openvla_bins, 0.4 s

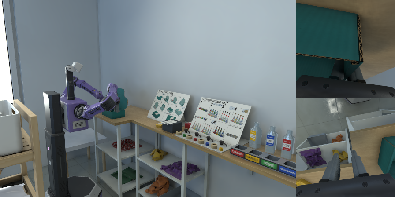R -278 106 2007, 15 94 30, -62 -15 77, 30. L -405 123 2378, 44 75 50, -58 -18 79, 14. Base. Camera 602, 0 -98 -19

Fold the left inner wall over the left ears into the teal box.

128 128 128 128 128 128 81 126 131 131 127 128 127 65 128 128 128
